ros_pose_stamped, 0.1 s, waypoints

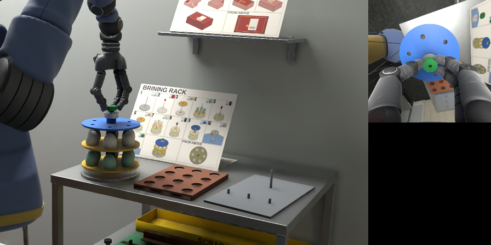R 543 232 1044, 1 0 -100, 99 14 1, 27, tips 0 -26 177, 15 22 178, -15 25 178. Base. Camera -305 -1405 1358, 56 80 -20, 82 -57 4
pose: {position: {x: 0.5433, y: 0.2315, z: 1.0444}, orientation: {x: 0.657, y: 0.754, z: 0.003, w: 0.007}}
gripper: {position: 0.0275}
thumb: {thumb_x: 0.0000, thumb_y: -0.0262, thumb_z: 0.1771}
index: {index_x: 0.0152, index_y: 0.0222, index_z: 0.1783}
middle: {middle_x: -0.0152, middle_y: 0.0254, middle_z: 0.1781}
base: {forward: 0.0000, left: 0.0000, turn_left: 0.000}

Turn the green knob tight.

pose: {position: {x: 0.5435, y: 0.2314, z: 1.0449}, orientation: {x: 0.720, y: 0.694, z: 0.002, w: 0.006}}
gripper: {position: 0.0132}
thumb: {thumb_x: 0.0000, thumb_y: -0.0177, thumb_z: 0.1743}
index: {index_x: 0.0152, index_y: 0.0187, index_z: 0.1768}
middle: {middle_x: -0.0152, middle_y: 0.0203, middle_z: 0.1769}
base: {forward: -0.0001, left: 0.0007, turn_left: -0.001}
